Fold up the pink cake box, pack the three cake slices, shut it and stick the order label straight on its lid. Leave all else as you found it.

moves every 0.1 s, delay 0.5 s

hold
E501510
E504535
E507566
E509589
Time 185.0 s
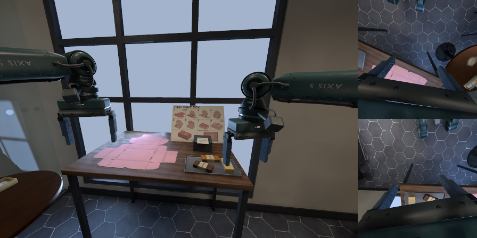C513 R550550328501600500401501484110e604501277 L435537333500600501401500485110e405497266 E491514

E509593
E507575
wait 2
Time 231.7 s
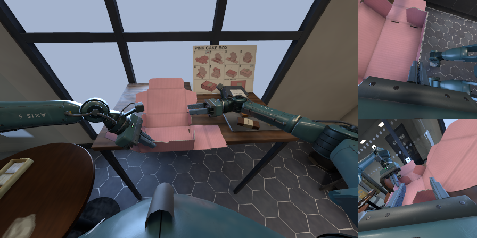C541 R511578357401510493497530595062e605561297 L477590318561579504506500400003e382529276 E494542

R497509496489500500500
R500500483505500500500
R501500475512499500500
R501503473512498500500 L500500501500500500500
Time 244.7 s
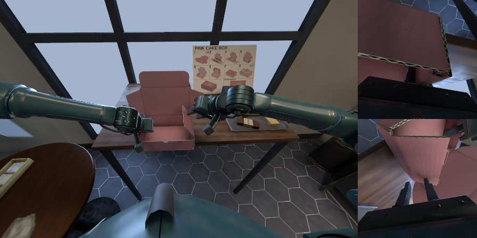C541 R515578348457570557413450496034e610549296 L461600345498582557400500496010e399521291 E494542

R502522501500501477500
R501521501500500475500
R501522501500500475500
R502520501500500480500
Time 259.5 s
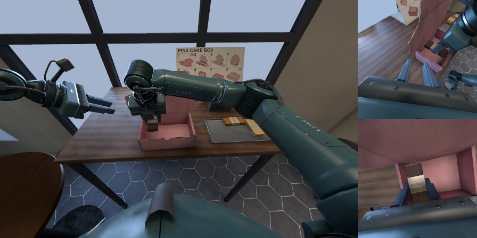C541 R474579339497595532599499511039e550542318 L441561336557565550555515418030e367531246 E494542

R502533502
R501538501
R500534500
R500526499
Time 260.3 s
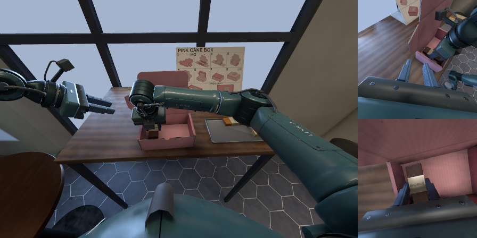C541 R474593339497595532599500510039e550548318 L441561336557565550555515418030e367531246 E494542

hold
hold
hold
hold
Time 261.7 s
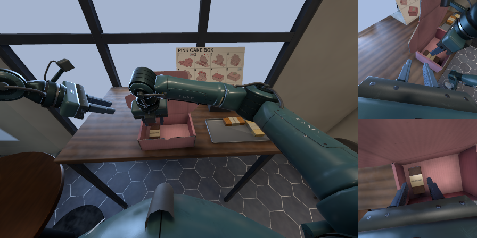C541 R476583339496595532599500512049e552544318 L441561336557565550555515418030e367531246 E494542

R564506513497468499500
R563507517498464500500
R561509520499462500500
R560510523500462500500
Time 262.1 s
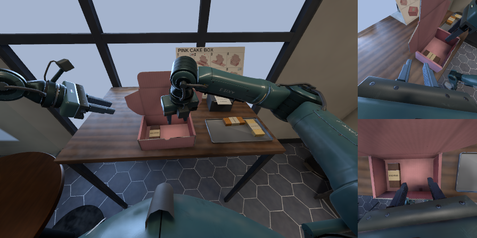C541 R502578338491596528594499533052e576543316 L441560336557565550555515418030e367531246 E494542

R560510525501463502500
R559511526502463503500
R558512527502464504500
R555512526502466504500
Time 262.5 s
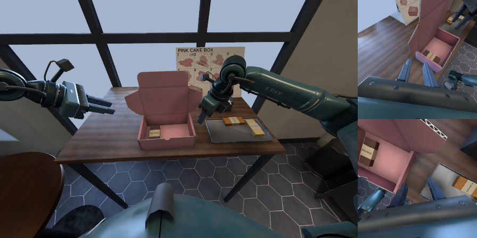C541 R530580344481597517566500575052e603545303 L441560336557565550555515418030e367531246 E494542

R535508517502478502500
R514503507502490500500
R503500502
hold
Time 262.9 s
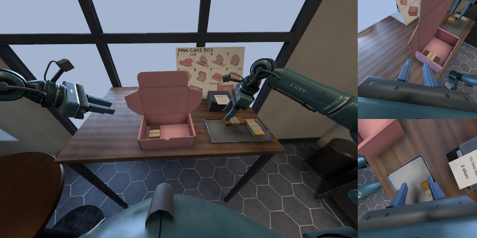C541 R556585355471596503516502599052e614547293 L441560336557565550555515418030e367531246 E494542

hold
hold
hold
R498514498
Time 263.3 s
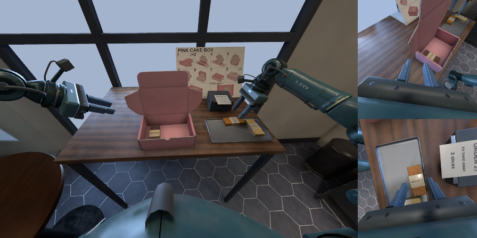C541 R569588361467594496489500599052e613548293 L441561336557565550555515418030e367531246 E494542

R497526496
R498525494
R500516493
R501509491
R501505491
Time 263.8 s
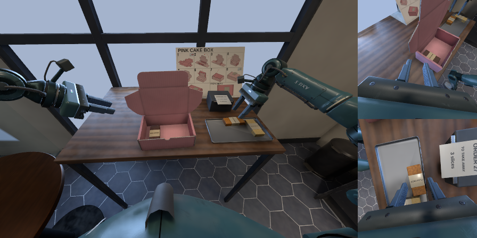C541 R569588361468595497489500599052e613548293 L441560336557565550555515418030e367531246 E494542

R501504495
R500503499
hold
hold
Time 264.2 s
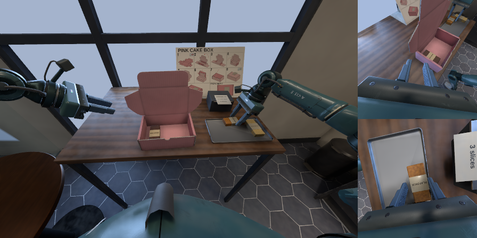C541 R569598358468595497489500599052e614551291 L441561336557565550555515418030e367531246 E494542

R500500500499499500497
R500500500499500500496
R500500500500500500500
R500500500501500500497
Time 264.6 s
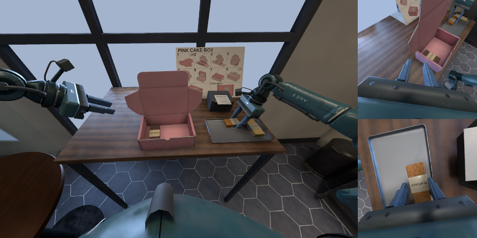C541 R569599356468595497489500599052e616551289 L441561336557565550555515418030e367531246 E494542

hold
R500500500500500500497
hold
hold
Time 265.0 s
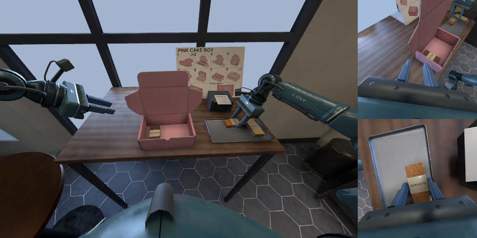C541 R569599356468595496488501599048e616551289 L441561336557565550555515418030e367531246 E494542

hold
R500500500500500500497
R500500500500500500496
R500500500500500500508
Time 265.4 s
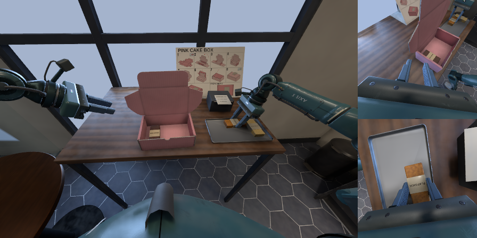C541 R569599356468595496488500599043e616551289 L441561336557565550555515418030e367531246 E494542

hold
hold
R500500500500500500508
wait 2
R500488499
R497475499500502500500
R487467496500511500500
R477468491499520501500
R469471488500527501500e505489496
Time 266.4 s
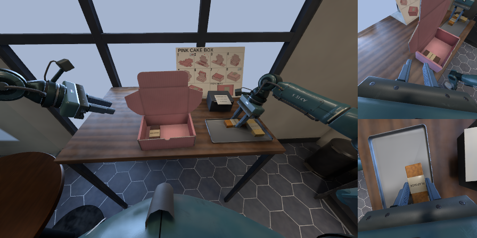C541 R569599356468595496488500599040e616551289 L441561336557565550555515418030e367531246 E494542

R464475486500530500500
R459482484499532500500
R456488483499534501500
R453492482499536501500
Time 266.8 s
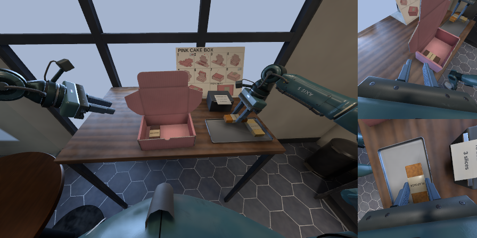C541 R565589355468595500500500600040e616549289 L441561336557565550555515418030e367531246 E494542

R452495482499536501500
R450497485499533501500
R449498488499530500500
R447500493499526500500
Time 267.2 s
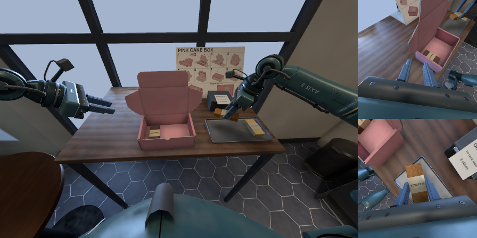C541 R548579348472595515545499589040e617545289 L441560336557565550555515418030e367531246 E494542

R444501498499522501500
R444502501499519501500
R444503501500518500500
R450503501500516500500
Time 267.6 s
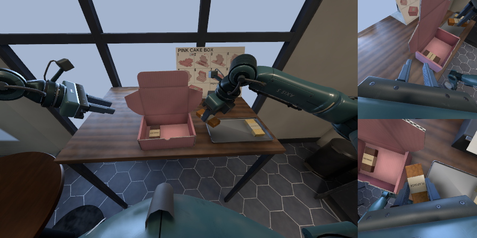C541 R527577341482595527583500555040e607545300 L441560336557565550555515418030e367531246 E494542

R460504500500512500500
R478504500500506501500
R493503500501502501500
R500502500
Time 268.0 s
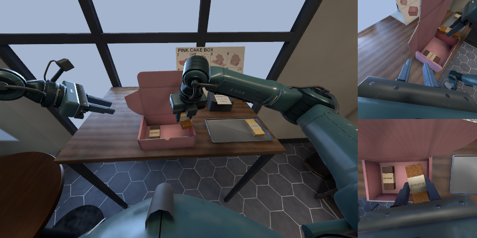C541 R502577341492595531597500525040e582544314 L441560336557565550555515418030e367531246 E494542

hold
hold
hold
R502516500
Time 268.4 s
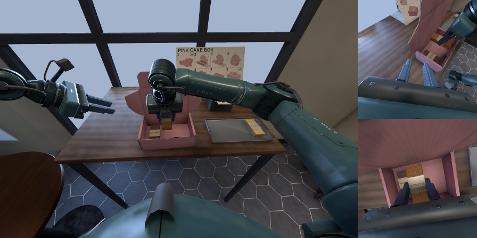C541 R488579341497595532599500511040e563544318 L441560336557565550555515418030e367531246 E494542

R502532500
R502538500500501500500
R501536500
R500527500
R500517500
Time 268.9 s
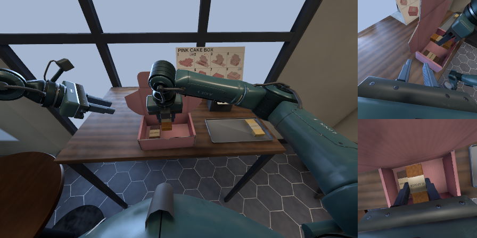C541 R488579341497594533599500510040e563544318 L441560336557565550555515418030e367531246 E494542

R500508500
R500504500500500500510
R500502500
hold
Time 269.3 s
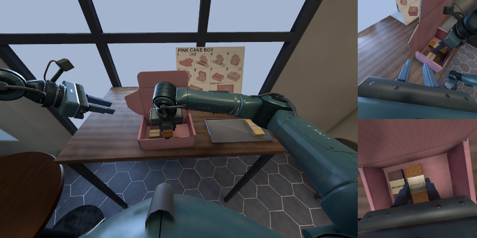C541 R489595341497595533600500510040e565552317 L441560336557565550555515418030e367531246 E494542

hold
hold
hold
R500485500e500489502
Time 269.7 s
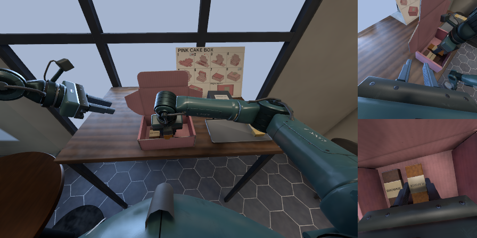C541 R489600341497594533600500510042e565554317 L441560336557565550555515418030e367531246 E494542

R500469500
R503458501
R509455501
R526465503
R543480504500500500503
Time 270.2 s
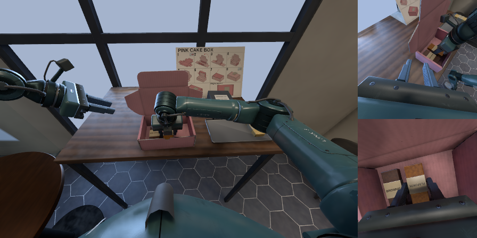C541 R489599341497595532600500510050e565554316 L441560336557565550555515418030e367531246 E494542

R557492506
R563499506
R564502506
R565503506
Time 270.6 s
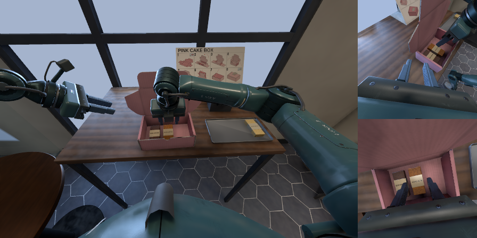C541 R492581341497594533600500510050e566545318 L441561336557565550555515418030e367531246 E494542

R565506506
R564507507500500499500
R564508507
R564509506
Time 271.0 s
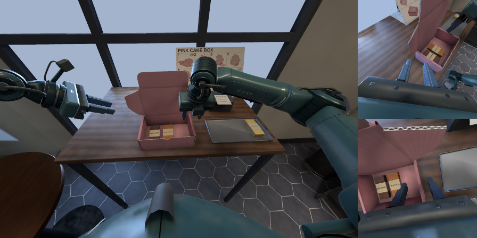C541 R513578343496594533600500510053e587544312 L441561336557565550555515418030e367531246 E494542

R565510506
R564510507
R563511507
R561511506
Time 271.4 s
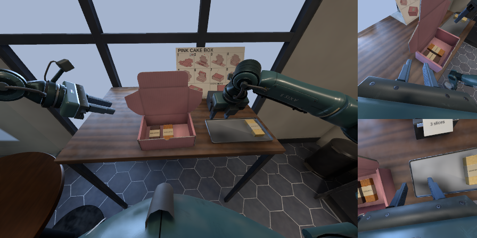C541 R542580346497595532600500510053e610545297 L441561336557565550555515418030e367531246 E494542

R541508504
R520504502
R506501501
hold
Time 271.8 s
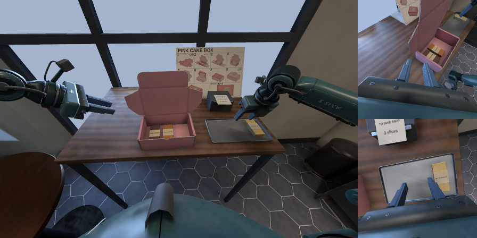C541 R574585349497595532600500510053e624544278 L441561336557565550555515418030e367531246 E494542

R500500500
hold
R499502500
R499514498
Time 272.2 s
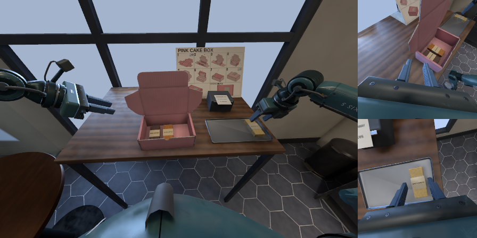C541 R590588350497595532600500510053e629542268 L441561336557565550555515418030e367531246 E494542

R499525496500501500500
R500525497
R500519499
R500512500
R500506500
R500502500
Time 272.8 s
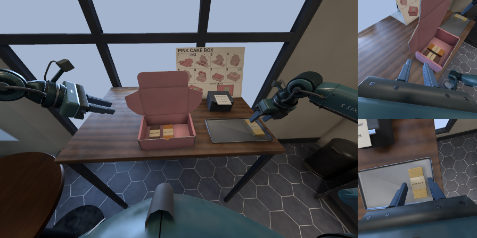C541 R590591350497595532600500510053e629543268 L441561336557565550555515418030e367531246 E494542

hold
R500500500500500500497
R500500500500500500496
hold
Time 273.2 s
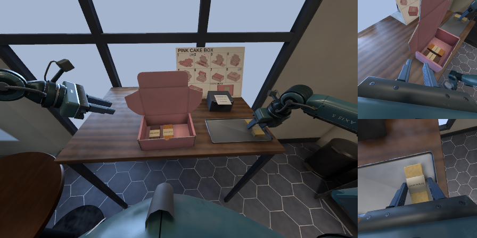C541 R590599349497595532600500509053e629544267 L441561336557565550555515418030e367531246 E494542

R500500500500500500497
hold
R500500500500500500497
hold
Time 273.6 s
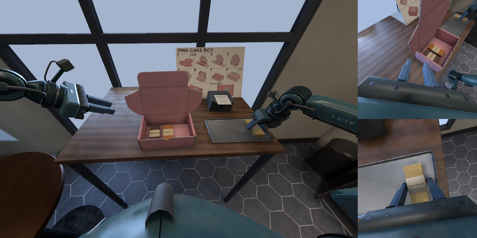C541 R590600349497595532600500509051e629544267 L441561336557565550555515418030e367531246 E494542

hold
hold
R500500500500500500497
R500500500500500500496
